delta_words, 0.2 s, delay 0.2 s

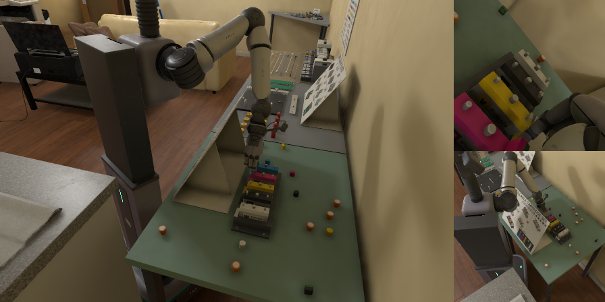R 103 560 727, 0 100 -1, -31 -2 -95, 6, tips 12 25 104, 13 50 105, 6 38 53, -8 36 47. Base. Camera 1465, 1 56 83, 100 -2 0

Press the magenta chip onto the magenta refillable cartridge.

R right 1 down 7 tipaway 0 close 6t502512496i502488495m500500500r500500500 B500500500
